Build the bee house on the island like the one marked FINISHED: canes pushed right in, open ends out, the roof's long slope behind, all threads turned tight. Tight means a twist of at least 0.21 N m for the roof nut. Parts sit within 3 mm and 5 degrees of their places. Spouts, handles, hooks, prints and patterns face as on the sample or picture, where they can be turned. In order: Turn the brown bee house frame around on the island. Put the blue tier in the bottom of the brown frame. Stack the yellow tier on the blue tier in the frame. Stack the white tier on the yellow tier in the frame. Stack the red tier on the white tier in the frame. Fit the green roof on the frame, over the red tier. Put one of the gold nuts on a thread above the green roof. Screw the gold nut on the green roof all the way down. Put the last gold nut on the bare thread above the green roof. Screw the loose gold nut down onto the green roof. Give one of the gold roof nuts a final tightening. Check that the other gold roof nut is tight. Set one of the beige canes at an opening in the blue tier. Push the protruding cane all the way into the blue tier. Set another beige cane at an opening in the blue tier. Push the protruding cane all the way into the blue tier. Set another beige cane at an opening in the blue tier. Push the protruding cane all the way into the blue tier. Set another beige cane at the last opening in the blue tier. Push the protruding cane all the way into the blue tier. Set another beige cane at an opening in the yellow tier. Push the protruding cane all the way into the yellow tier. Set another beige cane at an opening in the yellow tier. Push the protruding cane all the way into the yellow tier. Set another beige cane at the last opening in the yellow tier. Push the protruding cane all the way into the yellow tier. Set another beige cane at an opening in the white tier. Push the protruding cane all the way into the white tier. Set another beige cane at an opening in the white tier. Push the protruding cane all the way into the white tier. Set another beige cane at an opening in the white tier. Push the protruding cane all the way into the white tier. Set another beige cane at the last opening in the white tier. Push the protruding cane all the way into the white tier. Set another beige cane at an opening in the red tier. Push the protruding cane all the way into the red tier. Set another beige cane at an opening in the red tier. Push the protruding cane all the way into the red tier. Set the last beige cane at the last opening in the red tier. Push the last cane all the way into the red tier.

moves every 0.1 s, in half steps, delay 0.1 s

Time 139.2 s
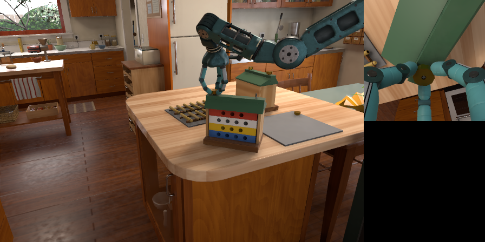C521 R535561490501600500456500410023t500480652i516509651m482510651e586523451

R498494500500442500500i501500500m499500500
R498496500500408500500t500499500i501501500m499501500
R500498500500392500500t500499499i501501499m498501499
R502500500500390500500t500499499
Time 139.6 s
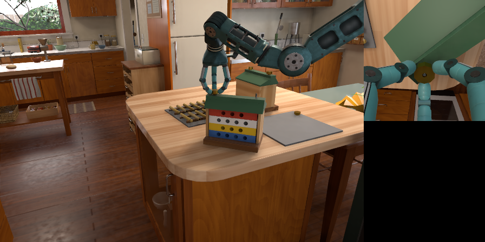C521 R535560490501600500514500401028t500478652i519511652m481511652e592531450

R502500500500390500500m498501500
R500500502500398500500t500499500m499500500
R500502502500436502500
R500502500500476502500i501501500
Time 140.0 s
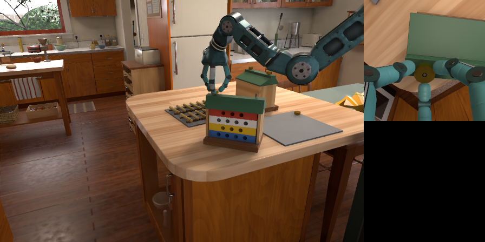C521 R535560491500600501574500432030t500476651i520511651m480512651e598536452

R502500498
hold
Rt500500501i500500501m500500501
R500502500500504500500t500502501i498499501m502499501
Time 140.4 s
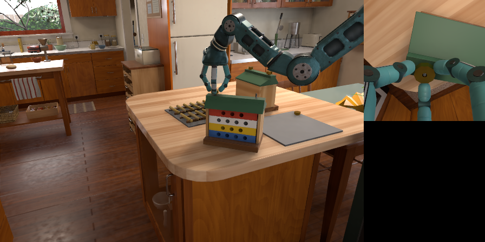C521 R535560490500600501575501434031t500476652i521512651m480512651e599536453

R500502500500508500500t500503501
R500502500498510500500t500501500i499500500m501500500
R500500500498516500500t500506498i493496497m507496497
R500500500500552498500t500511495i486492493m514492493
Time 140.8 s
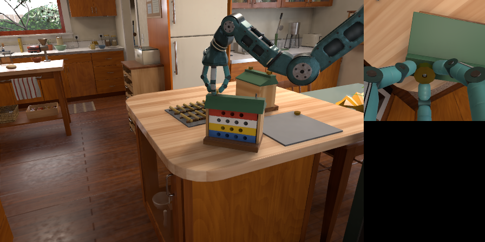C521 R535560490500600500569500428027t500479652i519511652m481511652e598536452

R500500500500590498500t500508497i490494496m510494496
R500500500502608500500t500509496i489494495m511493495
R500500498502610500500t500510496i487493494m513493494
R500498498502610500500t500511495i486492492m515491492
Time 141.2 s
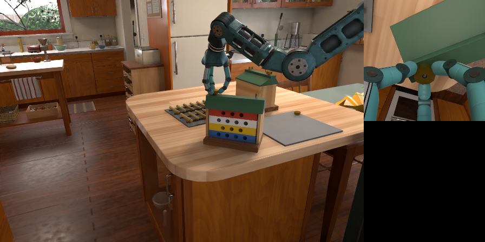C521 R535561490500600500503500400024t500480652i517510651m483510651e591530450

R500498500500604500500t500513494i484491491m516491491
R500498500500566500500t500514493i483490490m517490490
Ri482490490m518490490
Rt500511495i485491492m514492492
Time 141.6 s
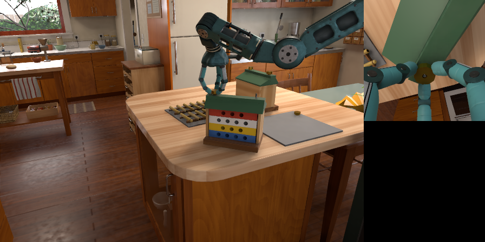C521 R535561490500600500454500411023t500480651i517510651m483510651e585523452

Rt500509496i488493494m512493494
Rt500507497i491494496m509495496
R500498500500492500500t500502499i497498499m503498499
R500496500500478500500t500499500i500500499m499500500
R500498498500444500500t500499500i501500500
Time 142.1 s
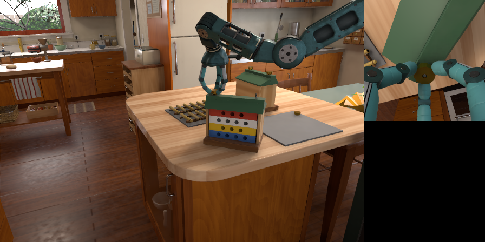C521 R535561491500600500459500409025t500479652i518510652m482510652e586524451

R502500498500410500500t500498500i501500500m499501500
R502500500500392500500t500498500i501501500m498501500
R502500500500388500500
R502500500500390500500
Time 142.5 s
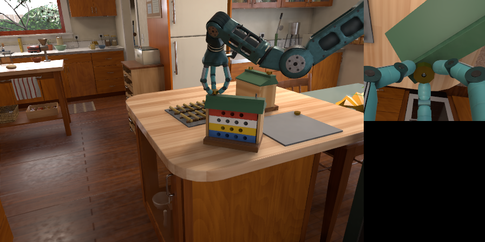C521 R535560490501600500524500403029t500477652i520511652m481511652e594533450

R500500502500398500500
R500500502500436500500t500498500i502501500m498501500
R500500500500476502500
hold
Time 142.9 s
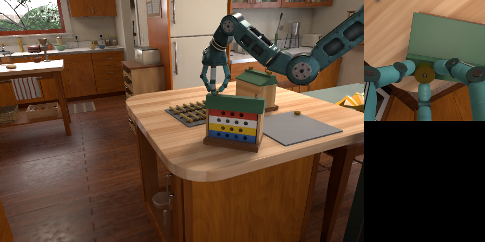C521 R535560491500600501575500433032t500476652i521512652m479512652e598536453

Ri501501501m499501501
Rt500499501
hold
R502502500
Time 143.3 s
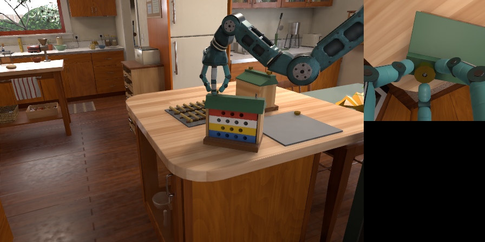C521 R535560490500600501575501434036t500474653i522513653m477513653e599536453

hold
R502502500
hold
hold
hold
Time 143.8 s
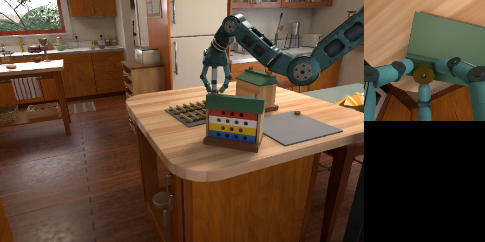C521 R535561490500600500575500434036t500474653i522513653m477513653e599537452

R500500500500504500500t500506500i495497500m505497500
R500500500500508500500
R500500500500510500500t500502499i498499499m501499499
R500500500500516500500t500507497i492495496m508495496
R500502498500552498500t500502500i499499500m502499500
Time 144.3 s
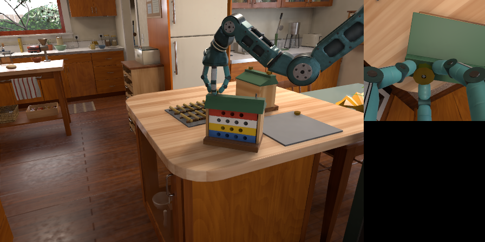C521 R535561490500600500571500429028t500478653i519511652m481511652e598537452

R500500498500590500500t500504499i495497499m505497499
R500500498500606500500t500510496i488493494m512493494
R498500500500610500500t500516492i481489489m520489489
R498500500502610500500t500513494i486492492m515491491
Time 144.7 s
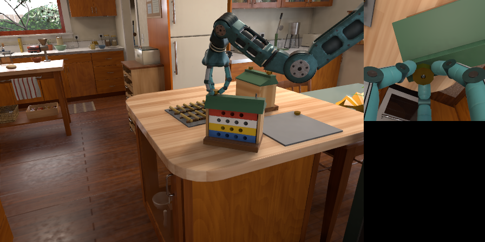C521 R535561490500600500513500401024t500479652i516509652m482510652e591531450

R500498502502604500500t500511495i489493494m512493493
R500498502502566500500t500510496i490494495m511493494
hold
R502498502500502500500
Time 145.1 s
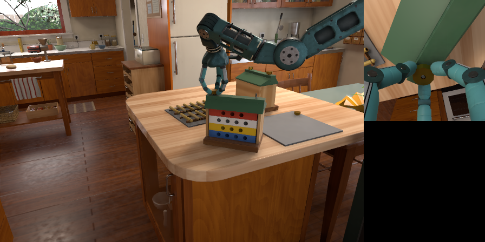C521 R535561490500600501454501411024t500479652i516510652m483510652e586523451

hold
Rt500508497i492495496m509495496
R500496502500492500500t500503499i497498499m503498499
R500496502500478500500t500499500i501500500m499500500
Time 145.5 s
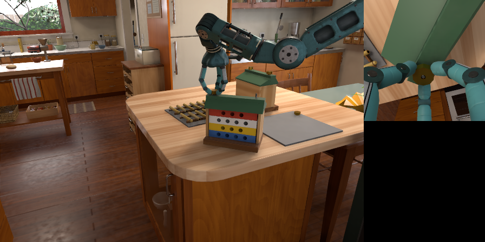C521 R535561490501600501456501410024t500479652i517510652m482510652e586523451

R500498502498442500500t500499500
R502498502498408500500t500498500i501501500m498501500
R502500500500392500500t500498500i501501500m498501500
R500500500500388502500t500497500i502501500m497502500
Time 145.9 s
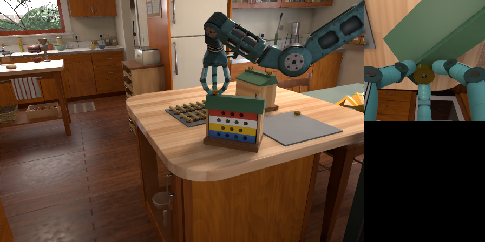C521 R535561490501600500514500401029t500477653i519511652m480512652e592531450

R500500500500388500500
R502500500500398500500i502501500
R502500502500436500500
Ri502501500
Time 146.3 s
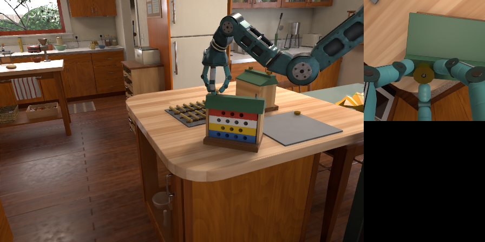C521 R535560491501600501574500432034t500474653i521512652m478513652e598536452

R500500498500496500500
Rt500499500
hold
R500500500t500504500i498499500m502499500
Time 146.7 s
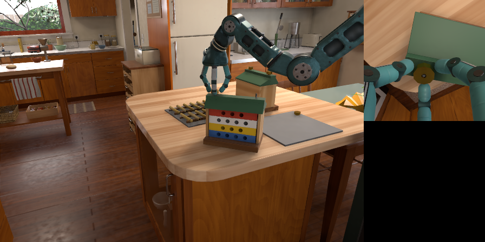C521 R535561490500600501575500434035t500474653i522513652m478513652e599537452

R500502502498504500500t500506499i496498500m504498500
R500502502498508500500
R500502500500510500500t500501500i499499500m501499500
R500500498500516500500t500505498i494496497m506497497
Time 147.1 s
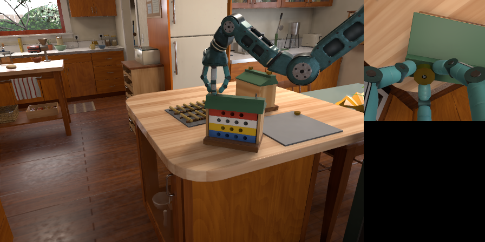C521 R535561491500600500572500430028t500478652i519511652m480511652e598536452

R502500498500552500500t500510496i488493494m512493494
R502500498500590500500t500509496i491495495m509495495
R500500498502608500500t500510496i490494495m510494495
R500498498502610500500t500511495i489494494m513493494
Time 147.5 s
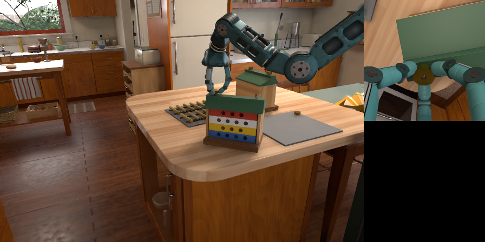C521 R535561490500600500523500403024t500480652i517510651m482510651e594533450

R500498498502610500500t500513494i486492493m515491492
R500498500500604500500t500515493i484491491m518489490
R500498500500566500500t500517492i482489489m520488488
Rt500517491i481489488m521487487
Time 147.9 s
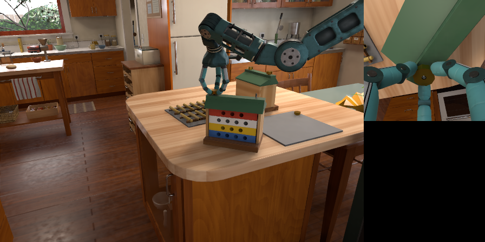C521 R535561490500600500456500410023t500480651i516509651m482510651e586524451

Rm521488488
R500498500500500500500t500516492i482489489m520488488
Rm521488488
Rt500513494i486492492m516490491
R500496500500492500500t500504498i495497498m506497498
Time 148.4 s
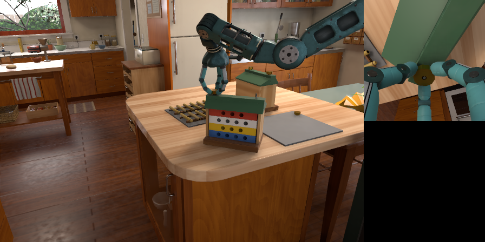C521 R535561490500600500454500411023t500481651i516509651m482510651e586523451

R500496500500478500500t500499500i501500500m499500500
R498496500500442500500t500499500
R500498500500408500500t500499500i501501500m498501500
R502500498500392500500t500499499i501501499
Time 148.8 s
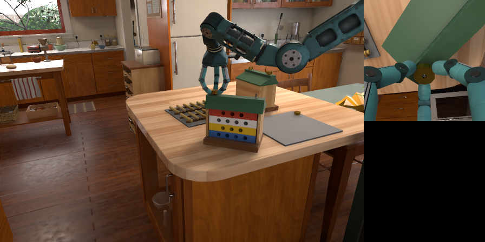C521 R535561490500600500494500400027t500478652i519511651m481511651e590529450

R502500500500390500500
R502500502500390500500
R500500500500398500500
R500500500500436500500
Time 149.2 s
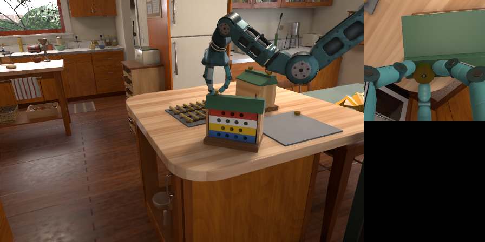C521 R535561490500600500567500426030t500477651i519511650m480512652e598536452

R500500500500476500500t500499501i501500501
hold
Rm499500500
R502502500500502500500t500501501i500500501m501500501
